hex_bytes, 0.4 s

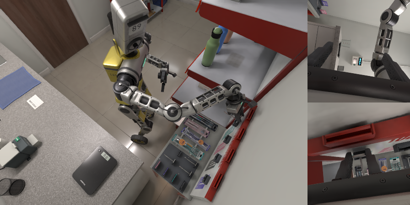R 419 735 332, 45 82 -34, -61 0 -80, 29. L 19 854 652, -13 -12 -98, 2 -99 12, 110. Base. Camera 1843, -5 86 51, 100 5 0

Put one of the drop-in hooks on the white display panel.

7907F489F7EB7D8813CC3800800800800800800000800800800
